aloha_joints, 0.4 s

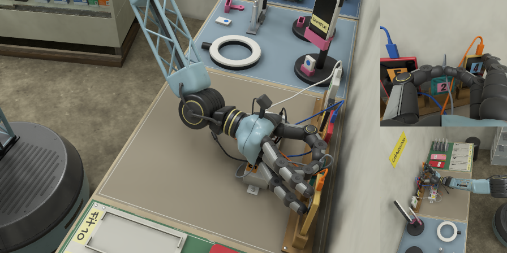R joints -25 82 -45 74 33 -45 114, 1105 -81 120, 96 -26 1, -26 -96 0, 0, tips 0 -13 159, 30 96 176, 0 11 162, -30 95 176. Torso joints 523. Camera 1022 -598 721, -23 64 -73, 94 33 -1
[-0.430, 1.437, -0.778, 1.295, 0.582, -0.786, 1.989, 0.00, 0.000, -0.013, 0.159, 0.030, 0.096, 0.176, 0.000, 0.011, 0.162, -0.030, 0.095, 0.176, 0.523]

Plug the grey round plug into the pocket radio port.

[-0.428, 1.432, -0.773, 1.298, 0.575, -0.782, 1.982, 0.00, 0.000, 0.009, 0.143, 0.030, 0.096, 0.176, 0.000, -0.024, 0.133, -0.030, 0.095, 0.176, 0.522]
